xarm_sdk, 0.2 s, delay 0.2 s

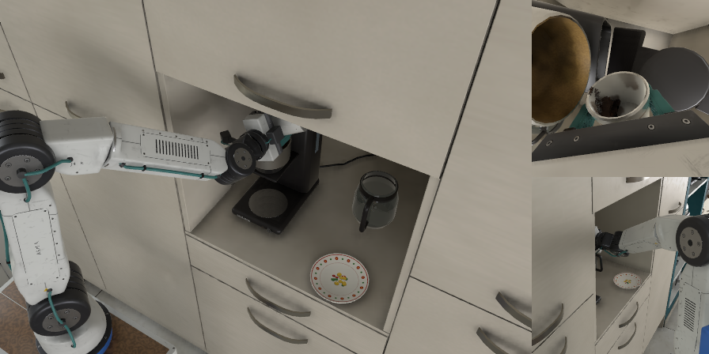R 824 -279 338, 100 -1 -10, 9 43 90, 75. Camera -72 -778 1172, 60 37 -71, 52 -85 -1
arm.set_servo_cartesian([823.6, -278.7, 337.9, 96.1, 25.4, 92.2])
arm.set_gripper_position(576)

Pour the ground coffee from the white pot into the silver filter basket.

arm.set_servo_cartesian([819.5, -265.6, 335.5, 94.9, 43.7, 92.8])
arm.set_gripper_position(500)
